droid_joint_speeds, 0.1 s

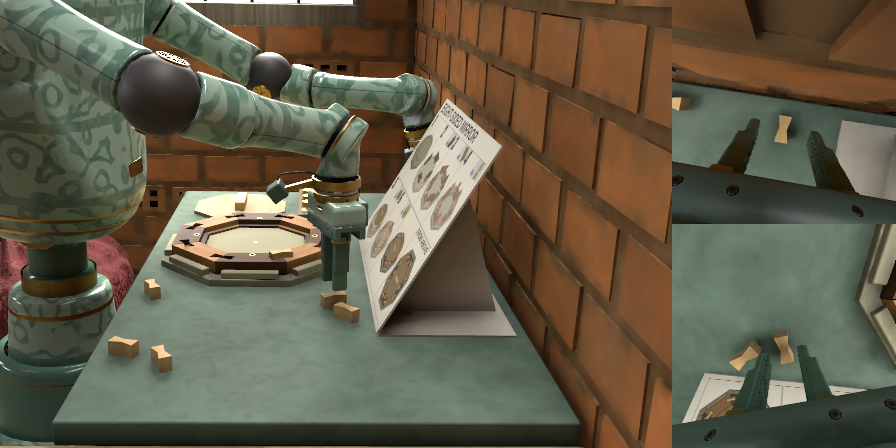R joints 75 30 -92 83 100 -90 54, 500 -160 866, 0 0 -100, -47 88 0, 31. L joints 60 16 -40 47 58 -86 45, 664 266 878, 32 4 -95, 7 -100 -2, 54. Torso joints 376. Base. Camera 611 -1245 1284, -10 95 -29, 99 11 2

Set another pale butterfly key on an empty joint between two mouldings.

[-0.13, -0.07, 0.01, -0.19, -0.13, 0.14, -0.14, 0.72, 0.00, 0.00, 0.00, 0.00, 0.00, 0.00, 0.00, 0.51, 0.000, 0.000, 0.000, 0.00]
